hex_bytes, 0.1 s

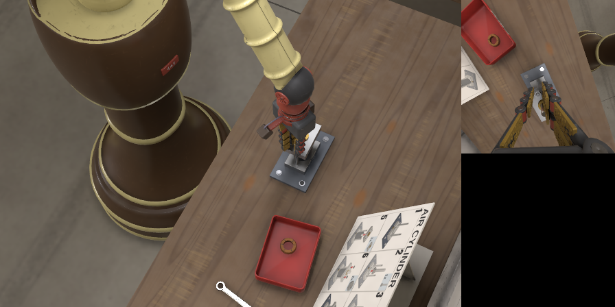R 24 1627 795, 0 100 0, -62 0 78, 19. Camera 1767, -7 90 43, 100 8 0

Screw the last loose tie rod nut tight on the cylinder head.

8057F180280680452EC86
